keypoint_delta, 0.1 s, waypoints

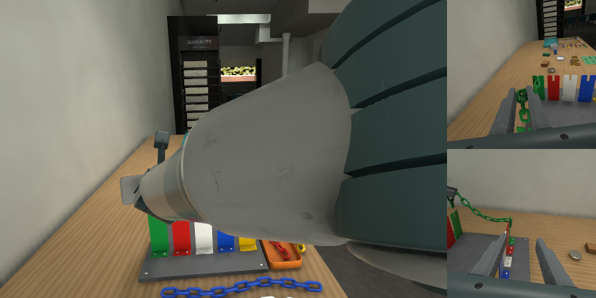R 23 242 839, -94 32 -8, -7 5 100, 56. L -178 228 566, -34 27 90, 94 0 35, 20. Camera 437, -1 27 96, 100 3 0

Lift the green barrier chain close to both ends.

R500500500500501500500499500 L491518492511501499523501509
